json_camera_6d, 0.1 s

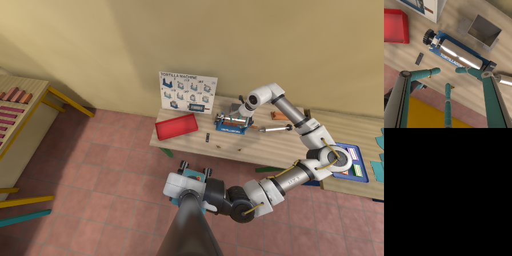R 302 -44 871, -4 35 93, 98 17 -3, 46, tips 0 -30 200, 25 14 200, -25 15 200. Base. Camera 1018, 0 -36 -93
{"arm": {"position": [0.302, -0.044, 0.871], "rotation": [0.170, -0.919, 0.355, 0.985, 0.172, -0.026], "gripper": 0.046, "thumb": [0.000, -0.030, 0.200], "index": [0.025, 0.014, 0.200], "middle": [-0.025, 0.015, 0.200]}, "base": [0.000, 0.000, 0.000]}

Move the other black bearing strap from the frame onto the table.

{"arm": {"position": [0.370, -0.064, 0.875], "rotation": [0.171, -0.920, 0.353, 0.985, 0.170, -0.032], "gripper": 0.046, "thumb": [0.000, -0.030, 0.200], "index": [0.026, 0.015, 0.200], "middle": [-0.025, 0.015, 0.199]}, "base": [0.000, 0.000, 0.000]}
